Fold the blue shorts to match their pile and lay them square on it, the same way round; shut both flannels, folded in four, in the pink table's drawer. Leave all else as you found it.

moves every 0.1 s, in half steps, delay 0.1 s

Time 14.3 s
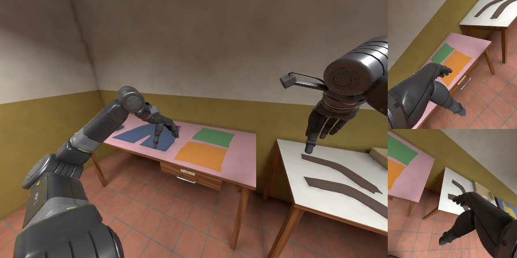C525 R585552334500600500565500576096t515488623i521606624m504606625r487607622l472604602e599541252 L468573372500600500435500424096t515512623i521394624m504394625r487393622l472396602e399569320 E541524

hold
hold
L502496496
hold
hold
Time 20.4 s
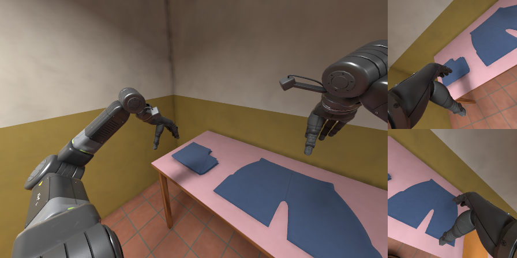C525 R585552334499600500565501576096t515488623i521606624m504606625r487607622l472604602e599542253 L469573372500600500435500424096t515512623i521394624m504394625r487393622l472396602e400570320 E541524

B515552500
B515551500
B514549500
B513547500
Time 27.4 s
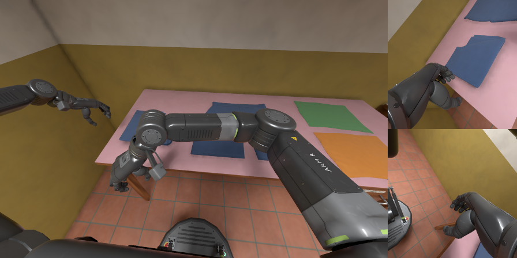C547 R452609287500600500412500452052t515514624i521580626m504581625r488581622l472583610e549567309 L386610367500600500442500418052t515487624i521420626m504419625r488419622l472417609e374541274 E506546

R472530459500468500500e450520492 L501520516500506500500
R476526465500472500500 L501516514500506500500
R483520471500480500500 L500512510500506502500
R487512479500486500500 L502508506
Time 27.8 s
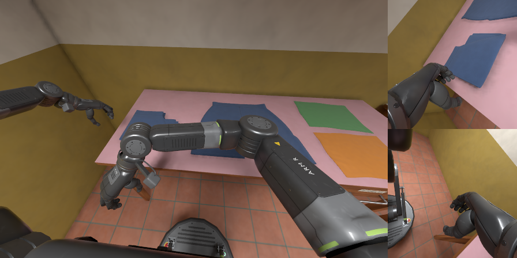C547 R447614280500600500423500436052t515514624i521580626m504581625r488581622l472583610e540571307 L386615370500600500439500421052t515487624i521420626m504419625r488419622l472417609e376542280 E506546

R495506488500492502500 L502502502502502500500
hold
R502498498500500500500
hold
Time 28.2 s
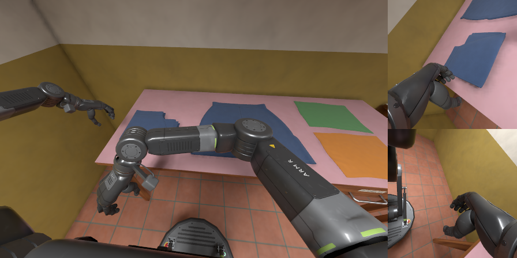C547 R446615279500600500426500433052t515514624i521580626m504581625r488581622l472583610e539572307 L386615371500600500438501421052t515487624i521420626m504419625r488419622l472417609e377543281 E506546

R502498498
hold
L502496496
L504494494
R504498496
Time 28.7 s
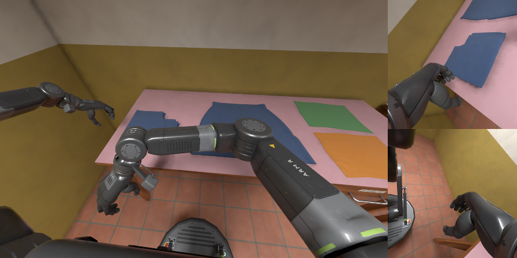C547 R446615278500600500426500433052t515514624i521580626m504581625r488581622l472583610e539572307 L386615370500600500438501421052t515487624i521420626m504419625r488419622l472417609e376543280 E506546

L502494496
hold
L502496498
hold
B501501498
B503502492
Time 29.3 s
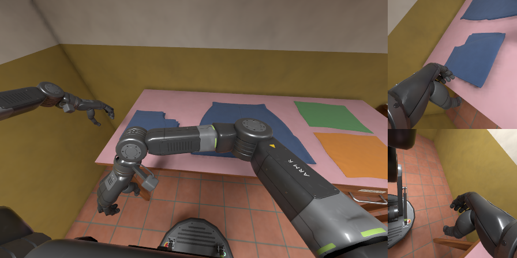C547 R446615278500600500426500433052t515514624i521580626m504581625r488581622l472583610e539572307 L386615371500600500438501421052t515487624i521420626m504419625r488419622l472417609e376543280 E506546

B506503481
B509505470
B512507460
R502498504 B515509452
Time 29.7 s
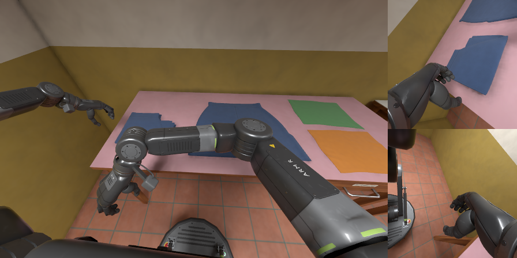C547 R446615278500600500426500433052t515514624i521580626m504581625r488581622l472583610e539572307 L386615371500600501438501421052t515487624i521420626m504419625r488419622l472417609e376543281 E506546

B519510444
B521511438
B522512430
B523512427
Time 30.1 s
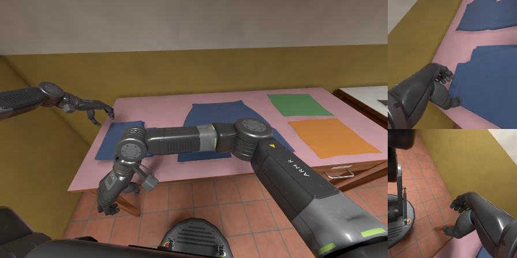C547 R446615278500600500426500433052t515514624i521580626m504581625r488581622l472583610e539572307 L386615370501600500438501421052t515487624i521420626m504419625r488419622l472417609e377543280 E506546

B525512423
B526513421
B525513422
B525513421
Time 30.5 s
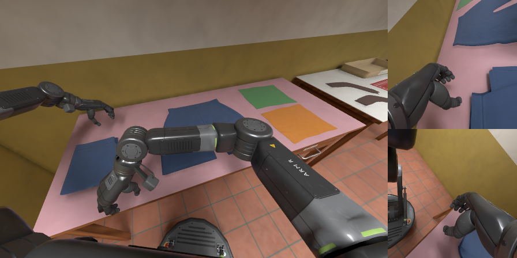C547 R446615278500600500426500433052t515514624i521580626m504581625r488581622l472583610e539572307 L386615371500600500438501421052t515487624i521420626m504419625r488419622l472417609e377543280 E506546

B524512425
B524512428
B522511433
B519510440
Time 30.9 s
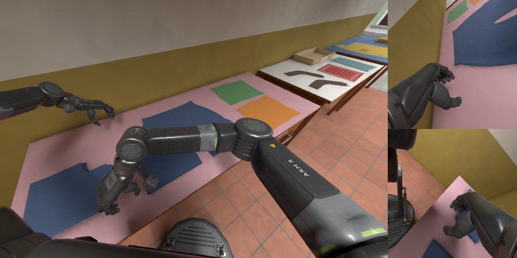C547 R447615278500600500426500433052t515514624i521580626m504581625r488581622l472583610e539572307 L386615370500600500438500421052t515487624i521420626m504419625r488419622l472417609e377543280 E506546

B516509449
B514508457
B510506466
B507504476
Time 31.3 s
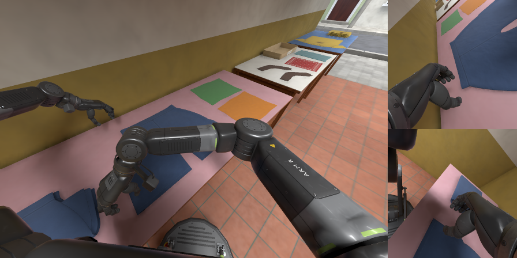C547 R446615278500600500426500433052t515514624i521580626m504581625r488581622l472583610e540572306 L386615370500600500438500421052t515487624i521420626m504419625r488419622l472417609e377543281 E506546

B504503486
hold
hold
hold
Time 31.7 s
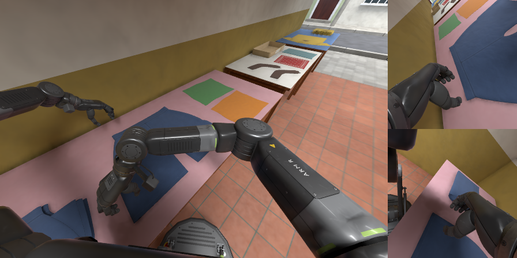C547 R446615278500600500426500433052t515514624i521580626m504581625r488581622l472583610e539572307 L386615370500600500438500421052t515487624i521420626m504419625r488419622l472417609e376543280 E506546

R502498498
hold
hold
hold
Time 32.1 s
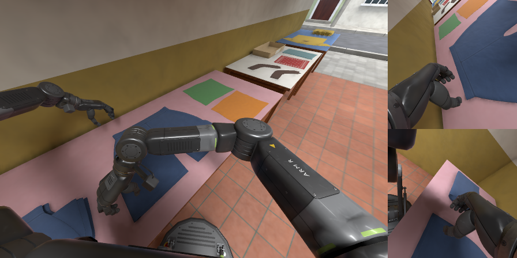C547 R446615278500600500426500433052t515514624i521580626m504581625r488581622l472583610e539572307 L386615370500600500438500421052t515487624i521420626m504419625r488419622l472417609e376543280 E506546

hold
E501500
E514503
E541509
E571516
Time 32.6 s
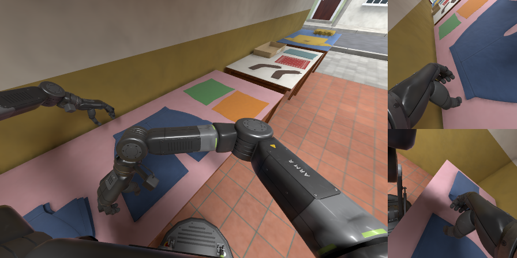C547 R448615280500600500424500435052t515514624i521580626m504581625r488581622l472583610e541572306 L390615374500600500436501423052t515487624i521420626m504419625r488419622l472417609e378543284 E507546

E589520
E585519
E560513
hold
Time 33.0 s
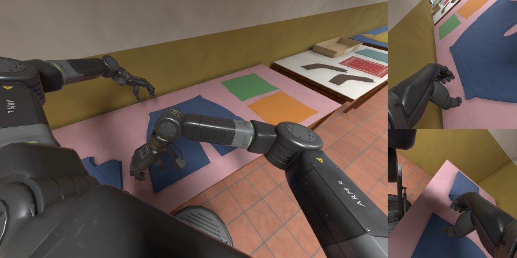C552 R470614297500600500405500468052t515514624i521580626m504581625r488581622l472583610e566570286 L451613405501600500412501452052t515487624i521420626m504419625r488419622l472417609e406541326 E529551

hold
hold
hold
hold
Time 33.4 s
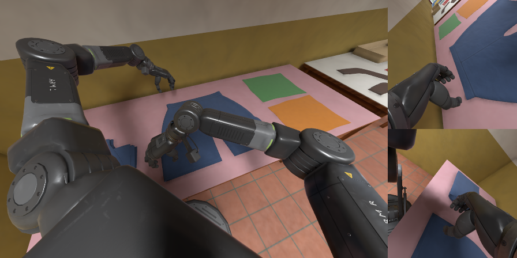C553 R473613298500600500404500472052t515514624i521580626m504581625r488581622l472583610e568570284 L458613408501600500410501456052t515487624i521420626m504419625r488419622l472417609e410541330 E532552

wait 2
L498496498
L494494498
L484488501502498502500
L474482503504496502500
L462478506504494502500
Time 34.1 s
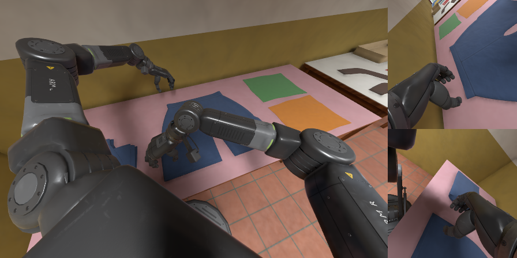C553 R473613298500600500404500472052t515514624i521580626m504581625r488581622l472583610e568570283 L456612408500600501410500456052t515487624i521420626m504419625r488419622l472417609e409541329 E532552

L452476506506492502500e477492483
L444472507506490504500e477490485
L436470507506490504500e473492479
L430470505506490504500e471498479
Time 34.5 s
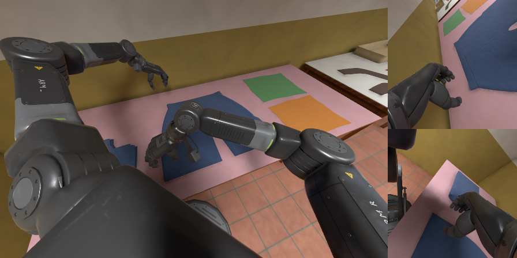C553 R473614298500600500404500472052t515514624i521580626m504581625r488581622l472583610e569570284 L446607410498600505413500450052t515487624i521420626m504419625r488419622l472417609e404539325 E532552

L422474502506488502500e465502474
L420476498504486502500e463508470
L420482494504486502500e465508472
L419490490504486500500e465512472
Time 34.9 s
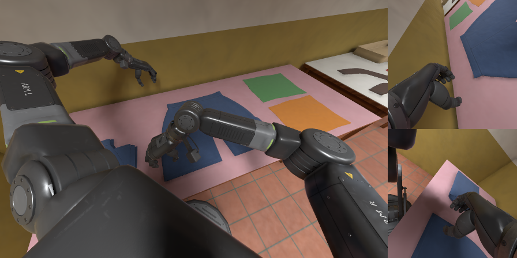C553 R473614298500600500404500472052t515514624i521580626m504581625r488581622l472583610e569570284 L428602410496600508418501442052t515487624i521420626m504419625r488419622l472417609e397540319 E532552

L423496486502486498500e465520470
L431504483500486498500e467530470
L439516481498488496500e473536475
L453524480498490494500e479538477
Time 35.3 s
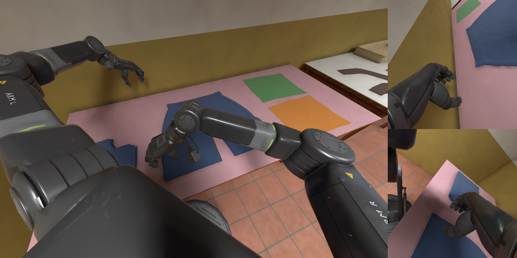C553 R473614298500600500404500472052t515514624i521580626m504581625r488581622l472583610e569570284 L415603407497600509424503435052t515487624i521420626m504419625r488419622l472417609e391545313 E532552

L465534478498492494500e479548481
L479540479496494494500e485550483
Re492502502 L493548478494496494500e494552490
L509552484494500494500e502556498
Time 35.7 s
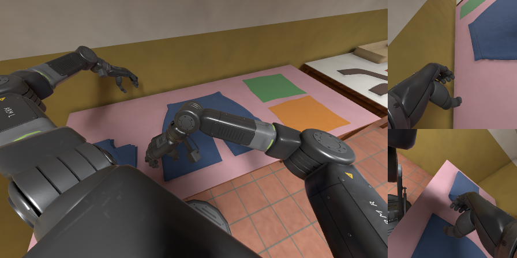C553 R473614298500600500404500472052t515514624i521580626m504581625r488581622l472583610e569570284 L409611403501600506427505431052t515487624i521420626m504419625r488419622l472417609e388555309 E532551

L527552487496504494500
L543556488494506494500
L554550491496508494500e521562515
L568542499496512494500e529550519
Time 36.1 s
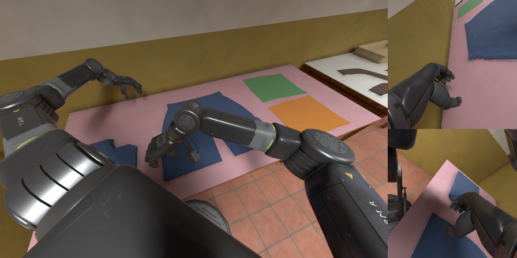C553 R473614298500600500404500472052t515514624i521580626m504581625r488581622l472583610e569570284 L416624401507600502425506434052t515487624i521420626m504419625r488419622l472417609e390567310 E532552

L574534503498514496500
L582524504498514498500
L586518506500514498500e539536528
L584508508502516500500e539522528
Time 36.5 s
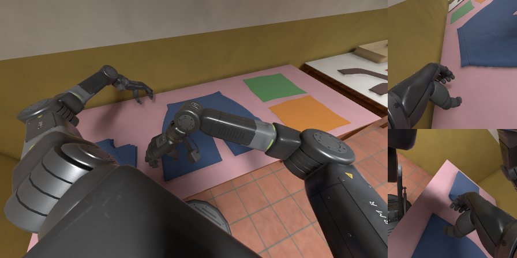C553 R473613298500600500404500472052t515514624i521580626m504581625r488581622l472583610e569570284 L430629403509600500420507440052t515487624i521420626m504419625r488419622l472417609e397574315 E532552

L582502508502516500500e541518530
L580496508502516500500e543516530
L574492507504514502500e539514528
L564488507504512502500e533506522
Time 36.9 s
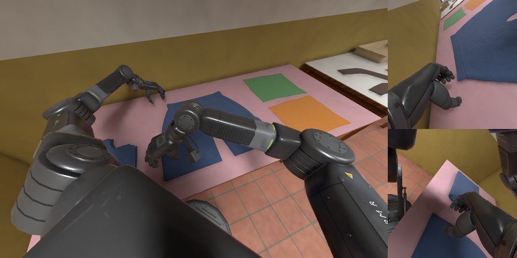C553 R473613298500600500404500472052t515514624i521580626m504581625r488581622l472583610e569570284 L446630406508600500414507450052t515487624i521420626m504419625r488419622l472417609e404577322 E532552

L556486505504510502500e531504521
L548486506504510502500e529502519
L540488502504508502500e521498515
L530490501502506502500
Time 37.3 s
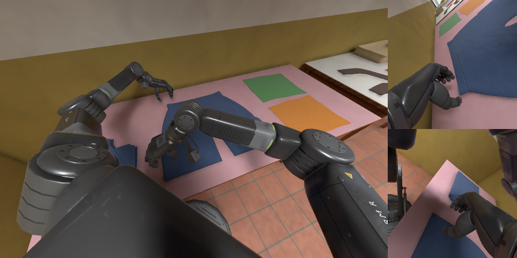C553 R473614298500600500404500472052t515514624i521580626m504581625r488581622l472583610e568570284 L457628408507600502410507456052t515487624i521420626m504419625r488419622l472417609e409578326 E532551

L518490499502504500500
hold
hold
hold
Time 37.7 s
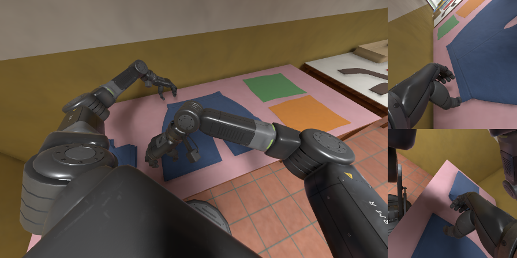C553 R473613298500600500404500472052t515514624i521580626m504581625r488581622l472583610e568570284 L460627409506600503409507459052t515487624i521420626m504419625r488419622l472417609e411577327 E532552

R500508498 L502502498
R498518498 L502508498
R496532496 L502516498
R496542498500498498500 L500520496
R494554498502498498500 L502526496
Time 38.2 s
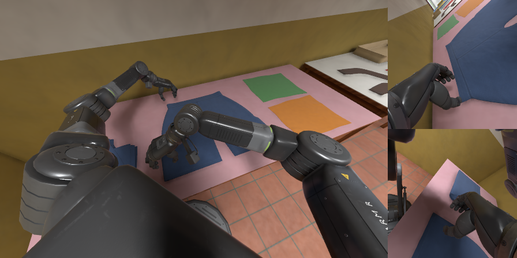C553 R472620298501600500404500472052t515514624i521580626m504581625r488581622l472583610e567574283 L460631409506600503409507459052t515487624i521420626m504419625r488419622l472417609e411579327 E532552

R492562498502498498500e480540493 L502530498
R492564498e475560485 L502532498
R492564498502498498500e471572479 L502532496
R494558498502498498500e473558481 L500528498
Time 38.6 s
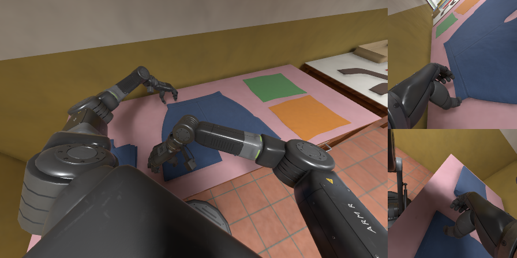C553 R470631298502600500404502471052t515514624i521580626m504581625r488581622l472583610e564585280 L460637409507600503409507459052t515487624i521420626m504419625r488419622l472417609e413582326 E532552

R494552496e475546483 L502524498
R496538496e479534487 L502516498
R496526498e483528489 L500512496
R500512498e488516495
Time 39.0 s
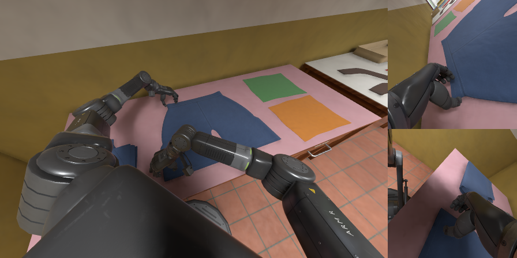C553 R469642298503600501405503470052t515514624i521580626m504581625r488581622l472583610e561592276 L460642409507600503409507459052t515487624i521420626m504419625r488419622l472417609e414583327 E532552

R500502498500500498500e492506498 L500500498
R502498498
hold
hold
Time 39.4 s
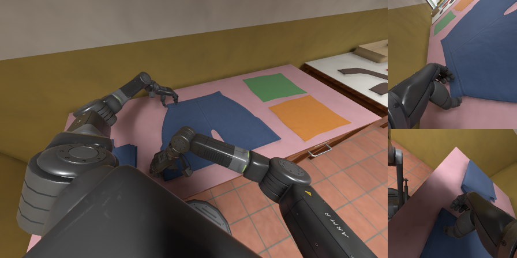C553 R469642298504600501405504470052t515514624i521580626m504581625r488581622l472583610e560593276 L460642409507600503409507459052t515487624i521420626m504419625r488419622l472417609e414584327 E532552

R502502498 L502500496
R502508498 L502506496
R500514498 L502512498
R500516498 L502514498
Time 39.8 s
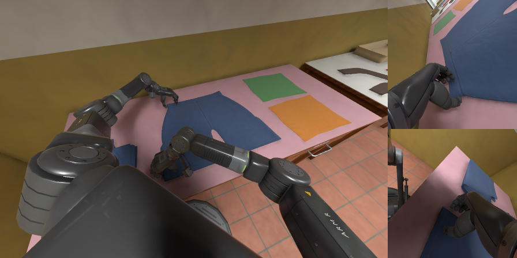C553 R469644298504600501405504470052t515514624i521580626m504581625r488581622l472583610e560594276 L460644409506600503409507459052t515487624i521420626m504419625r488419622l472417609e415584327 E532552

R500512498 L502512498
R502508498 L502508498
R502508498
L500506498t500499500
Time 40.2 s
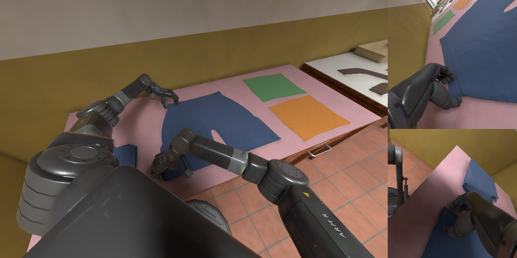C552 R469645299503600501405503470051t515514624i521579625m504580625r488581622l472583610e559595276 L460645409506600503409507459053t515488624i521420626m504420625r488419622l472417609e416585327 E532552

R504506500
R504504500i500502500
Lt499499500
Ri501502500
L500504498
Ri501502500
hold
Ri500502500
R502506498 Lt499499501
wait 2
R504504500i500503501m500501501
Lt498499500
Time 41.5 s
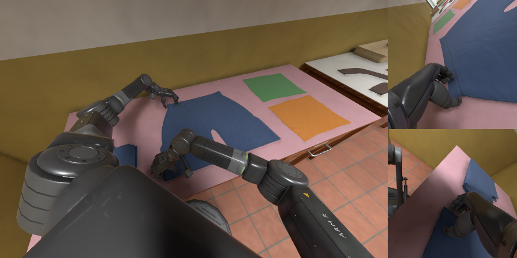C553 R469645299503600501405503470052t515513624i521580626m504580625r488581622l472583610e559595276 L460645409506600503409507458052t515487625i521420626m504420625r488419622l472417609e416585327 E532552

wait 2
Lt498499499
R502506498500500500500 L502506498500500502500
R502504498500500502500 L502504498500500504500
R504504498500500502500 L502504498500500504500
hold
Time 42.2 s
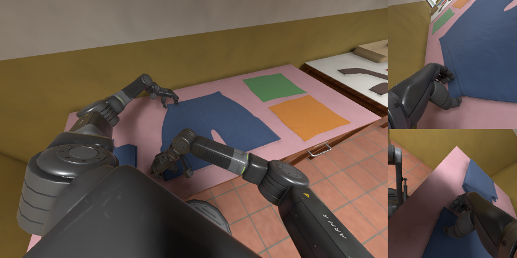C553 R469645299501600501405501470052t515513624i521580626m504580626r488581622l472583610e560595275 L460645409504600502409505458052t515487624i521420626m504420625r488419622l472417609e416585327 E532552

R502504498500500500500m500501500
hold
hold
L500504498
Rt500499500i500502499
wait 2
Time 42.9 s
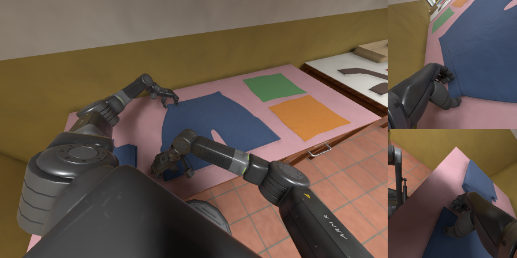C553 R469645298501600501405501470053t515513624i521582625m504581625r488581622l472583610e560595275 L460645409504600502409505458052t515487624i521420626m504420625r488419622l472417609e416585327 E532552

R504504500t500505500i500496500m500495500r500495500l500497500 L502506498t500495501i500505500m500505500r500505500l500504500
R506504500i500495500 L504506500t500495500
R508504502i500495500m500495500r500495500l500497500 L506506500i500505500m500505500r500505500l500504500
R508504502t500504500i500495500m500495500r500495500l500497500 L508506500i500506500m500505500r500505500l500504500
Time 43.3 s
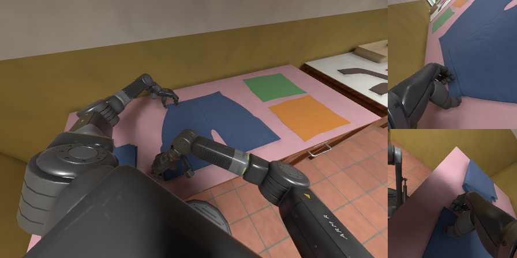C552 R469645299501600501405501470046t515516624i521578625m504576625r488576622l472580610e560595275 L460645409504600502409505458046t515485624i521424626m504424625r488424622l472421609e416585328 E532552

R508504502t500504500i500495500m500495500r500495500l500497500 L508504500t500495500i500506500m500505500r500505500l500504500
R510504502t500504500m500495500r500495500l500497500 L508504500i500506500m500505500r500505500l500504500
R510504502t500504500i500496500m500495500r500495500l500497500 L508506500t500495500i500507500m500505500r500505500l500504500
R510504502t500503500i500496500m500495500r500495500l500497500 L508506500t500495500i500507500m500505500r500505500l500504500
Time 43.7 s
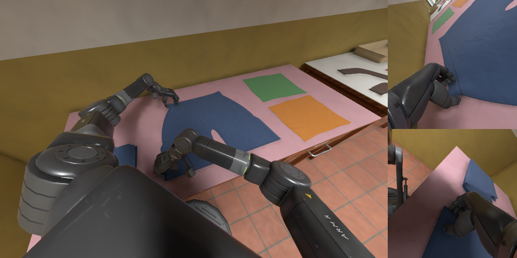C553 R471645299501600501405502470036t515521624i521573625m504570625r488570622l472576610e561595275 L462645410504600503409505458037t515482624i521430626m504430625r488430622l472426609e417585328 E532552

R508504502t500503500m500495500r500495500l500497500 L506506498498502502500t500495500i500507499m500505500r500505500l500505500
R508504502t500503500i500496500m500495500r500495500l500496500 L506506498t500494500i500508499m500505500r500505500l500505500
R510504500t499503501m500495500r500495500l500496500 L506506498t500494500m500505500r500505500l500505500
R510504500i500497501m500495500r500495500l500496500 L506506498t500494500i500506500m500505500r500505500l500506500
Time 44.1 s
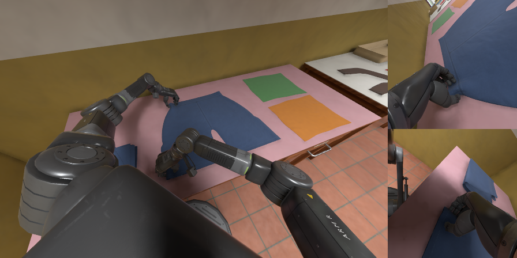C553 R471645300501600501405501470027t516524624i521568625m504565625r488564622l472572610e562595275 L463645410504600502409504459027t515478625i521436626m504435625r488436622l472432609e419585329 E532552

R510504500t499503501i500497501m500495500r500495500l500495500 L506506500t500493500i500506500m500505500r500505500l500506500
R508506502t500504500i500495500m500495500r500494500l500495500 L506506500t500493500i500506500m500505500r500505500l500506500
R510506502t500504500i500493500m500495500r500494500l500494500 L506506500t500493499i500507499m500505500r500505500l500506500
R510504502t500504500i500493500m500494500r500494500l500494500 L504506498t500493499i500507499m500505500r500505500l501506500
